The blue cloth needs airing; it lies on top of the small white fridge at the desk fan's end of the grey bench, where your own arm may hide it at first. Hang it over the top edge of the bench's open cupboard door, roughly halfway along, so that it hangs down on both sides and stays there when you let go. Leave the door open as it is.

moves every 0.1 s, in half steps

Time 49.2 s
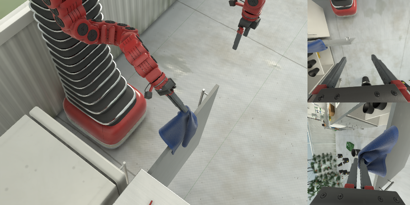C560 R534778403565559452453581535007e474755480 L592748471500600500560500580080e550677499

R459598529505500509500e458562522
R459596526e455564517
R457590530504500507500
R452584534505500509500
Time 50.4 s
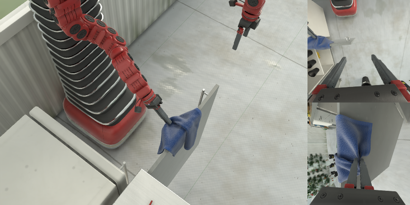C560 R522823412560566455447575539007e458778487 L592749471500600500560500580080e550677498

R511526492
hold
hold
hold
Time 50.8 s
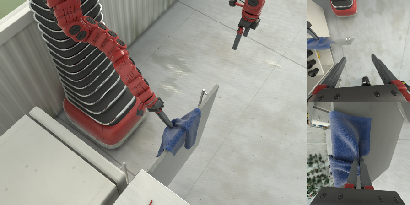C560 R524827411560566455447575540007e458780485 L592749471500600500560500580080e550677498

hold
hold
hold
R499500498
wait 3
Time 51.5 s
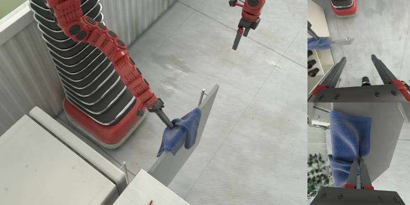C560 R524827410560566455447575539007e458780485 L592749471500600500560500580080e550677498

R498496501500500500529
hold
hold
R498498501
